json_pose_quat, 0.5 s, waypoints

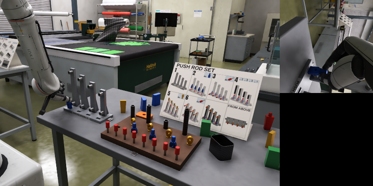R 620 356 47, 82 3 -58, 0 100 5, 0, tips 21 52 176, 23 83 178, 9 64 89, -14 60 80, -31 60 72. Base. Camera -53 -539 462, 79 51 -33, 55 -83 2
{"arm": {"position": [0.620, 0.356, 0.047], "rotation": [0.460, 0.012, 0.887, 0.023], "gripper": 0.000, "thumb": [0.021, 0.052, 0.176], "index": [0.023, 0.083, 0.178], "middle": [0.009, 0.064, 0.089], "ring": [-0.014, 0.060, 0.080], "little": [-0.031, 0.060, 0.072]}, "base": [0.000, 0.000, 0.000]}

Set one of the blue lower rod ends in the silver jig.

{"arm": {"position": [0.629, 0.356, 0.045], "rotation": [0.385, 0.013, 0.923, 0.021], "thumb": [0.022, 0.065, 0.173], "index": [0.024, 0.070, 0.174], "middle": [0.009, 0.063, 0.090], "ring": [-0.015, 0.060, 0.080]}}
